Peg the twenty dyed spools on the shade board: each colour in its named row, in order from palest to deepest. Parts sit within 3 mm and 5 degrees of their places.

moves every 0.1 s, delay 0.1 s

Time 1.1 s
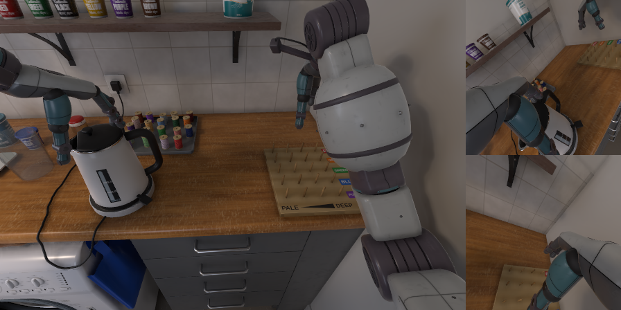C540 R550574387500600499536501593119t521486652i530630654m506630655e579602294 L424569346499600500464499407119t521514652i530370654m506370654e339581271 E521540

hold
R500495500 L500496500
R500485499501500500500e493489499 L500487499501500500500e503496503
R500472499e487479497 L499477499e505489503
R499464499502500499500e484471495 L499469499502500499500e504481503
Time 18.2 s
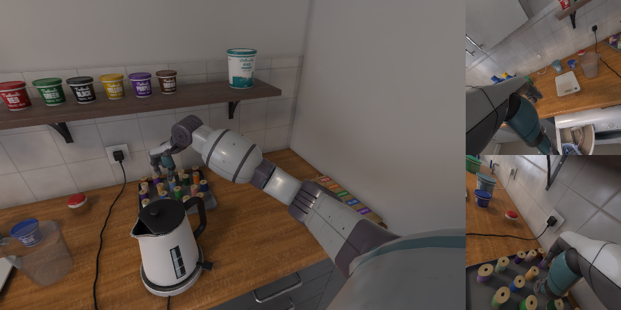C532 R428629425493600503412492547019t521531653i523585654m509555593e551606359 L350576232500600499564499423119t521514652i530370654m506370654e375591122 E461532

R449512511502488502500
R462515508501492502500
R476517505501496501500
R489512502
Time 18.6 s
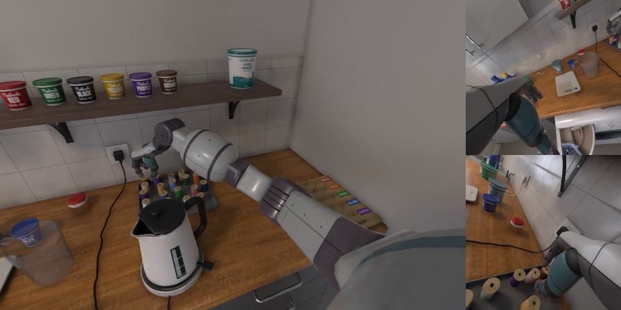C532 R412635428491600503407491535019t521531653i523585654m509555593e535605359 L350576232500600499564499423119t521514652i530370654m506370654e375591122 E461532

R497505501501499501500
hold
R501500500
hold
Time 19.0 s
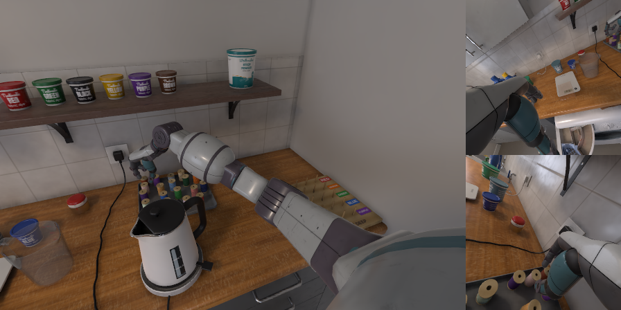C532 R410636428490599503407490534019t521531653i523585654m509555593e533605359 L350576232500600499564499423119t521514652i530370654m506370654e375591122 E461532

hold
Re496506496
hold
R500500500
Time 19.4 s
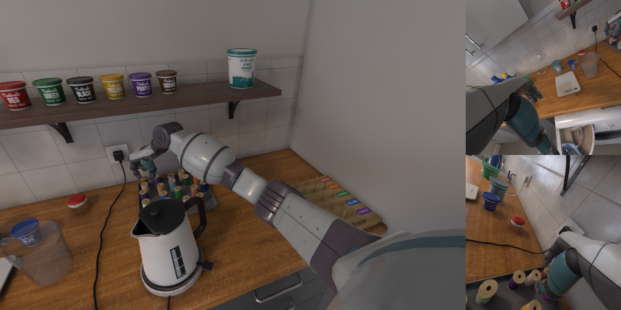C532 R410636428490599503407490534019t521531653i523585654m509555593e533606358 L350576232500600499564499423119t521514652i530370654m506370654e375591122 E461532

hold
hold
hold
hold
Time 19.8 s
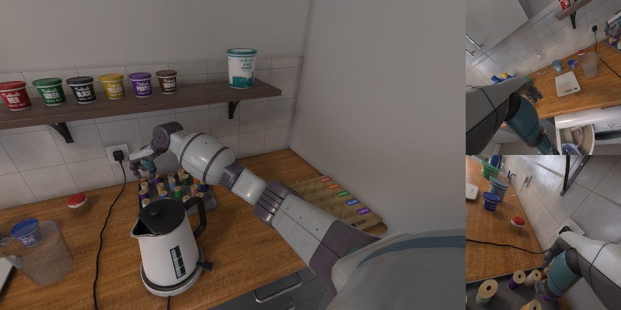C532 R410636428490599503407490534019t521531653i523585654m509555593e532607358 L350576232500600499564499423119t521514652i530370654m506370654e375591122 E461532

R499500500
R497503499
R495508497
R496514497
R498518499
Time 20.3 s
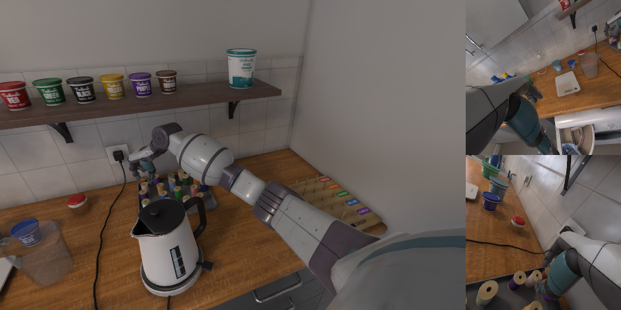C532 R409637428490599503407490534019t521531653i523585654m509555593e532607358 L350576232500600499564499423119t521514652i530370654m506370654e375591122 E461532

R499517500
R500514500
R500508500
hold
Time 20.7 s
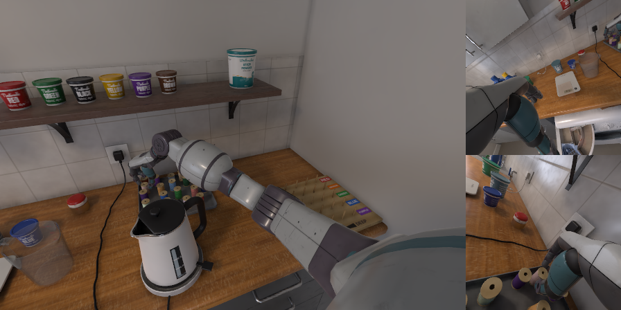C532 R409643427490599503407490534019t521531653i523585654m509555593e531610356 L350576232500600499564499423119t521514652i530370654m506370654e375591122 E461532

hold
hold
hold
R500500500500501499500t500504500i500498500
Rt500506500i500496500
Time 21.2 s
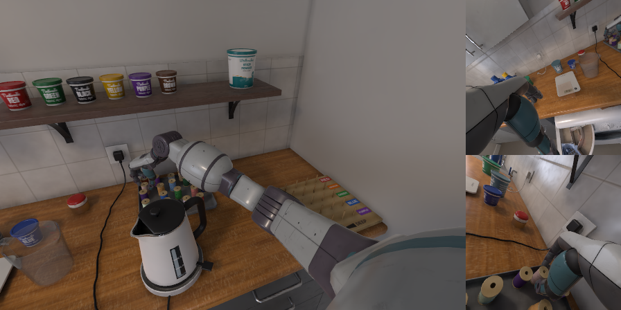C532 R409644428490599503407490534019t521531653i523585654m509555593e531610356 L350576232500600499564499423119t521514652i530370654m506370654e375591122 E461532

Rt500506500
Rt500505500i501496500
Rt500499500i500501500
R500497500t500503499i500497499m500500499
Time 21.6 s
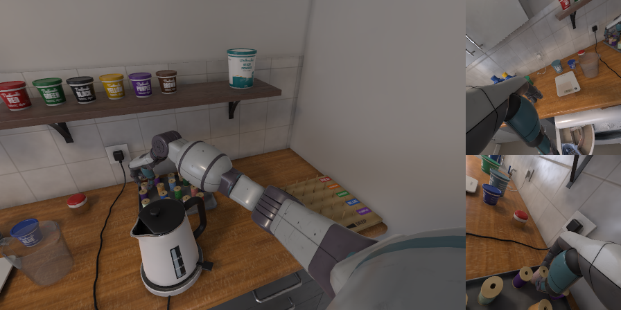C532 R409644428491600503407490535012t522536654i523582655m509555593e531610356 L350576232500600499564499423119t521514652i530370654m506370654e375591122 E461532

R500483500t501507498i501493498m500500496
R501467500t501510497i501490498
R503461500m500500496
R509470499500501500500m500500496
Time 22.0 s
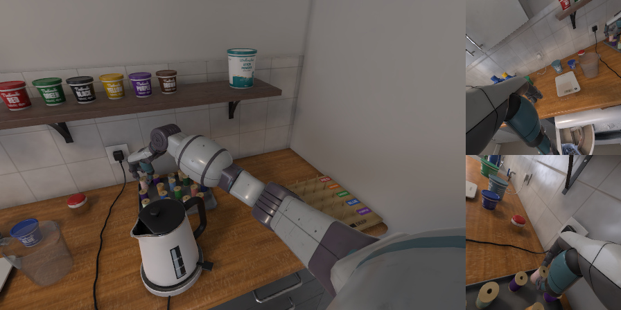C532 R409636428491600504407490535010t522537653i523581654m509555589e531608357 L350576232500600499564499423119t521514652i530370654m506370654e375591122 E461532

R524482500499503500500m500500496
R540491501499506500500m500500496
R553496500500508500500m500500496
R559497499500510500500
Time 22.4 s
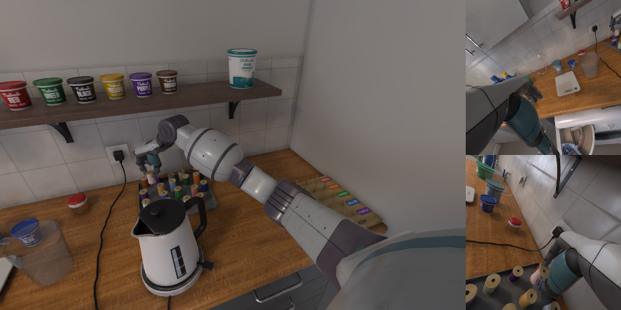C532 R420629428491600504409490540010t522537653i523581654m509555585e540607359 L350577232500600499564499423119t521514652i530370654m506370654e375591122 E461532

R561498499499511500500m500500496
R560499500499512500500
R559500500499514500500
R559500499499515499500m500501498
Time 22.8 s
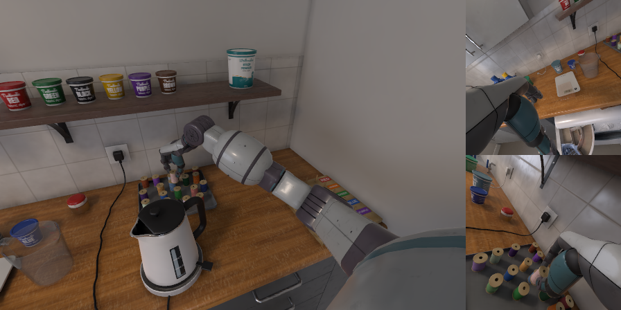C532 R447628427491599506418489557010t522537652i523581654m509555580e568610355 L350576232500600499564500423119t521514652i530370654m506370654e375591122 E461532

R560499499499515499500
R561499500500515499500
R560499500500516500500
R560499500499517500500
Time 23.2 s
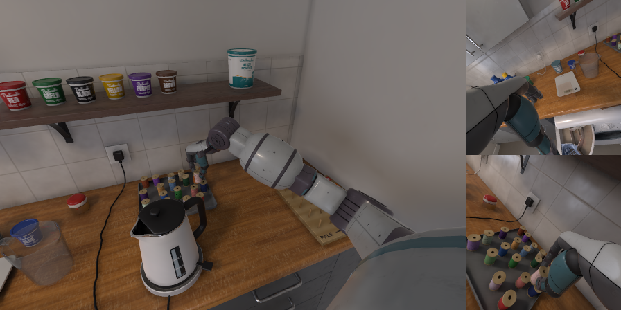C532 R469627427493599507430490571011t522537652i523581654m509556579e584608351 L350576232500600499564500423119t521514652i530370654m506370654e375591122 E461532

R559499499499517499500
R559499500499517499500
R559499500500516499500
R560499500500516499500
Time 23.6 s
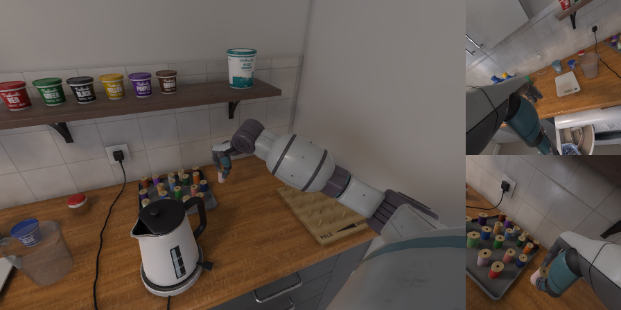C532 R493627427494599508449490586011t522537652i523581654m509556579e604603344 L350576232500600499564500423119t521514652i530370654m506370654e375591122 E461532

R560499499500516499500
R560499500499516500500e539479479
R558499500499515499500e529498474
R558500500499514499500e523508471
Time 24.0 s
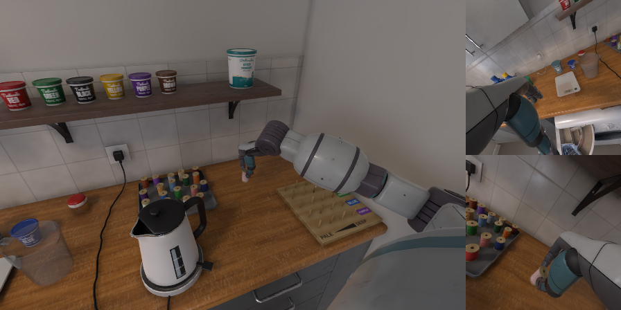C532 R517626427496599510469490595011t522537652i523581654m509556579e622594336 L350576232500600499564500423119t521514652i530370654m506370654e375591122 E461532

R559499500500513499500e522508470
R560500500500512499500
R559502500499511499500
R557503500499510499500
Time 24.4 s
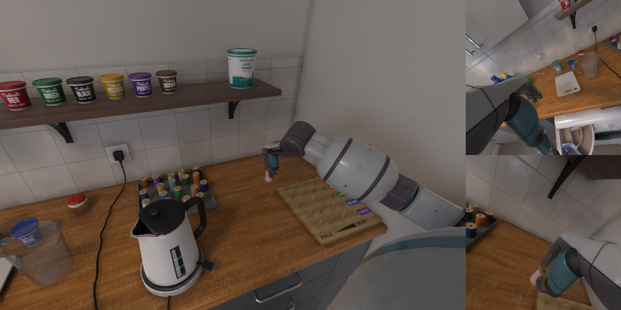C532 R541625427497599510486490598011t522537652i523581654m509556579e631597323 L350576232500600499564499423119t521514652i530370654m506370654e375591122 E461532

R546508501499507498500
R531513501500504498500
R515511501500502499500
R505506500
